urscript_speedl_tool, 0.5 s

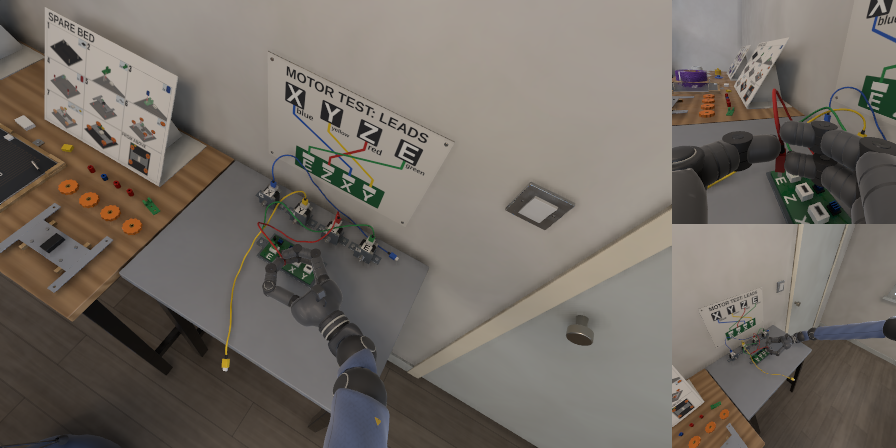R -13 721 370, -60 8 80, 80 -3 60, 0, tips 0 -15 159, 15 6 160, -15 11 161. Base. Camera 838, 12 83 54, 99 -15 0

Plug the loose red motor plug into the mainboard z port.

speedl(in_tool([-0.049, 0.062, 0.025, 0.52, 0.05, -0.04]), a=5)
rq_move(255)
set_thumb([0.000, 0.000, 0.000])
set_index([0.000, 0.000, 0.000])
set_middle([0.000, 0.000, 0.000])
set_base([0.000, 0.000, 0.000])
